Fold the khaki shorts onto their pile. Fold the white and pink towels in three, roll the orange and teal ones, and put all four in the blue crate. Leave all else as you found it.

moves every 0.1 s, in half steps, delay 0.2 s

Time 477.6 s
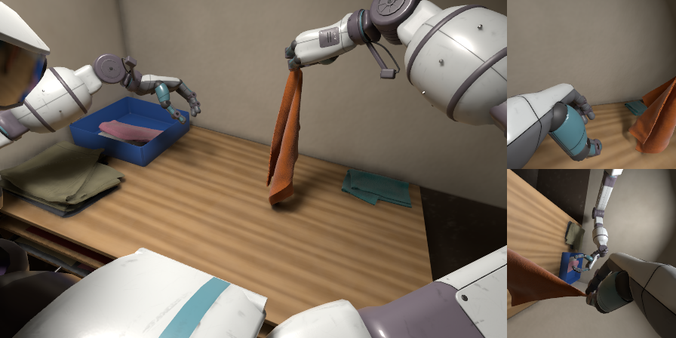C536 R535552443489553584402509482000t521555652i530571655m506557653e604547304 L459608471565570471451509413045t521475653i530409655m506410655e331611390

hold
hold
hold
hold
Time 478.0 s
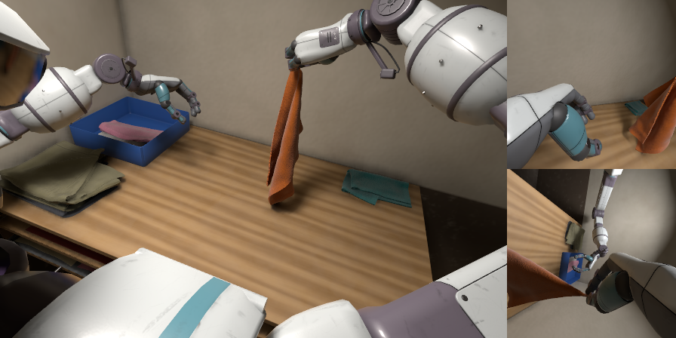C536 R535552443489553584402509482000t521555652i530571655m506557653e604547304 L459608471565570471451509413045t521475653i530409655m506410655e331611390

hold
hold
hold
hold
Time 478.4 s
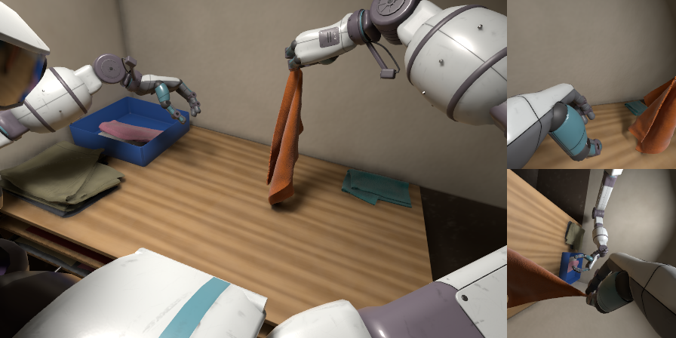C536 R535552443489553584402509482000t521555652i530571655m506557653e604547304 L459608471565570471451509413045t521475653i530409655m506410655e331611390

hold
R500500500500502500500 Lt500502501i500498500m500498500
R501500502500504500500 Lt500505501i500495500m500494500
R501500502500506500500 L500498497500498500500t500507500i500493500m500492500
R500498503498510501500 L502496496
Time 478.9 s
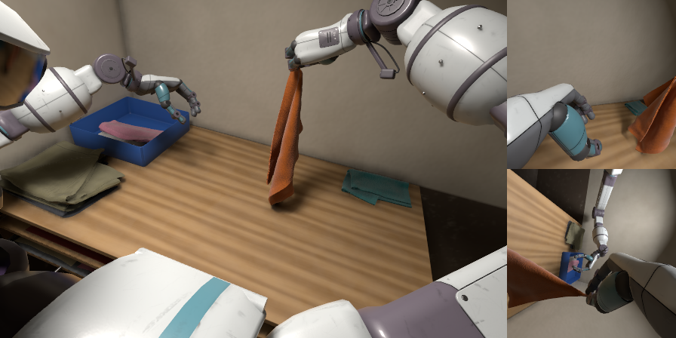C536 R535552443489553584402509482000t521555652i530571655m506557653e604547303 L459608471565570471451509413046t521475653i530409655m506409655e331611390

R498496504497514500500e499476491 L501496494498496501500
R498496504499518498500 L501496494498496501500
R498498504500522500500 L501494494497494500500
R499500506498526501500 L503496490497492500500
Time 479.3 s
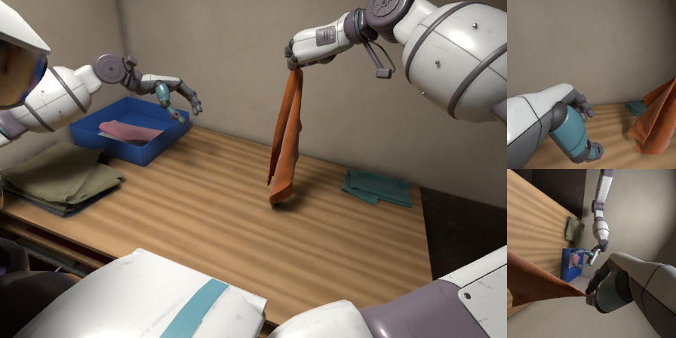C536 R535552444496553584401508490000t521555652i530571655m506557653e604544303 L459607470565570472453508412060t521482653i530402655m506401655e330610389

R499498508498528501500 L506492491499492498500
R497496510497530500500e490448493 L507490490500492500500
R497498510497532500500e485440496 L507492490500492500500
R497494510498532501500 L507492490499492498500
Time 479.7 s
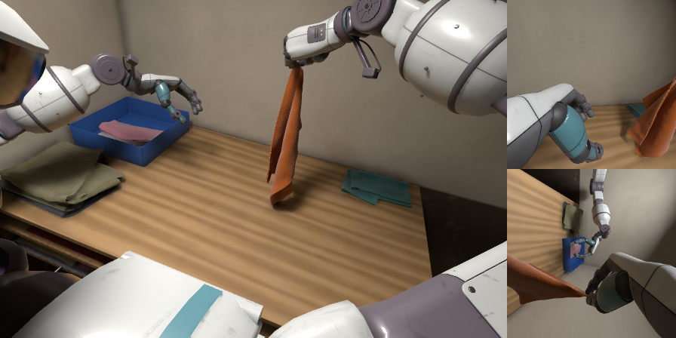C536 R536552445512554583401508509000t521555652i530571655m506557653e604538301 L460605468567569474458507410060t521482653i530402655m506401655e329610389

R499496508498530501500 L507494490497492500500
R499500508498530501500 L511494487497490500500
R501498512500532500500 L512492489499490498500
R499498513500532500500e477458516 L514494488499490498500e497494502
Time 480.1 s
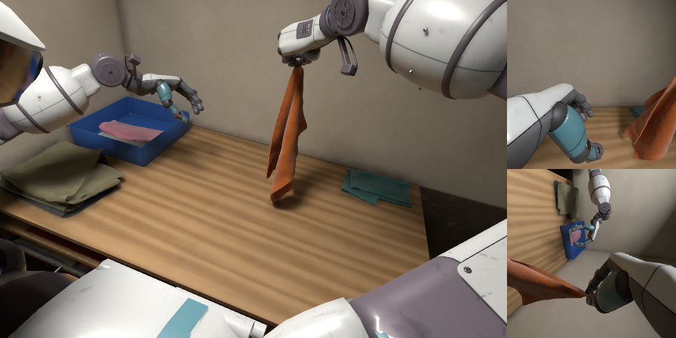C536 R536552447530556577405507531000t521555652i530571654m506557653e600527301 L462604466569569477463506407060t521482653i530402655m506401655e328609388

R496498512498530501500e476464522 L513494491497490500500
R498498511498530501500e475472527 L512492489497492500500
R499496513498532501500e476476529 L515492490500492500500
R502504513498532501500e475482535 L516500488500490500500
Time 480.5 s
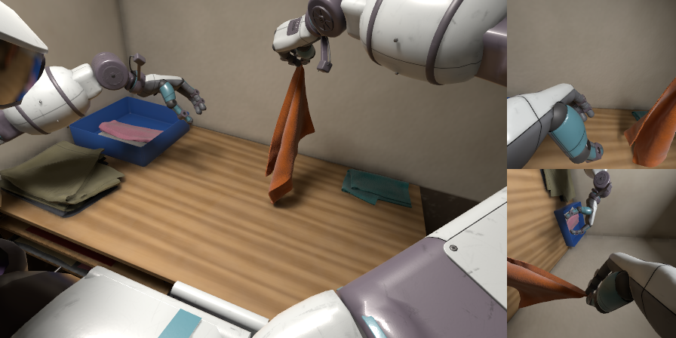C536 R537551449546557569415506552000t521555652i530571654m506557653e596519304 L465602464571568482471505405060t521482653i530402655m506401655e328608388

R500494514500532500500e471474532 L517490490499490498500
R500502514500532500500 L516500488497490500500
R500502514500530500500 L516498488499490498500
R500496514500530500500 L517492490500490500500
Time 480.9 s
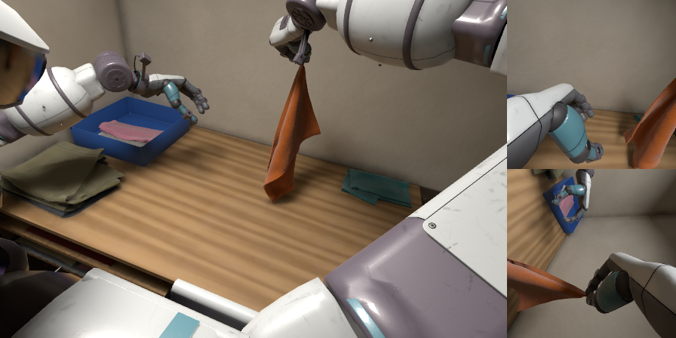C536 R538551451559558556428506570000t521555652i530571654m506557653e591514310 L468602462572568486477504403060t521482653i530402655m506401655e329609389

R500500514498532501500 L519496489500490500500
R500500514498532501500 L520496491499488498500
R500500514500532500500 L519496492499488498500
R502500516500532500500e459478539 L520494491499490498500
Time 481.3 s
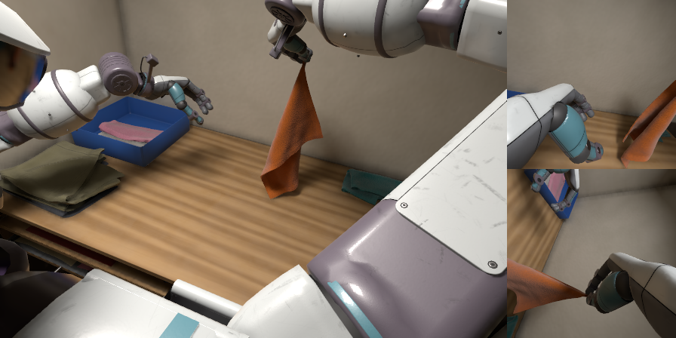C536 R539551454569559541446505584000t521555652i530570654m506557653e584511318 L472600460574567491485504401060t521482653i530402655m506401655e331611390

R502502516500530500500 L520496491500490500500
R502500516500530500500 L522496489500488500500
R503504515498532501500 L525500487500488500500
R504502517500532503500 L528498488499488498500
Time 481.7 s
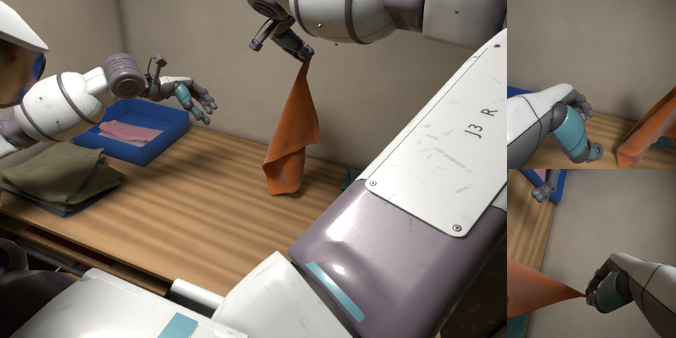C536 R539551457576559525466504594000t521555652i530570654m506557653e576507326 L476599458575566497493503400060t521482653i530402655m506401655e335613391

R504500517501530502500 L528496488499488498500
R503502518500530500500e453490538 L528496488499488498500
R502502516500530500500 L530496486499488498500
R502500516501530502500 L531496485500488500500
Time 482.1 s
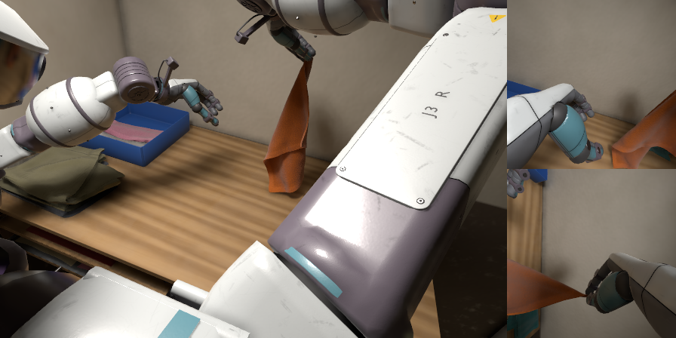C536 R540551459579561510485504599000t521555652i530570654m506557653e568506335 L481599456575566502500502400060t521482653i530402655m506401655e342616393

R504504517503530500500 L533496484500488500500e539510514
R507502517503532500500 L534496486500488497500e541508513
R506502518501532502500 L537498486500488497500
R506500518501530502500 L537498486499486498500
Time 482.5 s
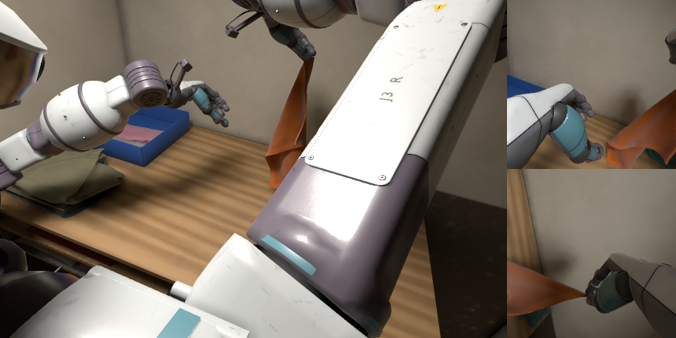C536 R541552462578562491510503599000t521556652i530570654m506557653e558505343 L488598453576565509510502401060t521482653i530402655m506401655e350619396

R506502518502530499500 L536496485499486498500
R507502517502530499500 L537498483500486500500
R507502517503530500500 L540498484500486500500
R508502519503530500500e448518537 L542496483500486497500e557506511
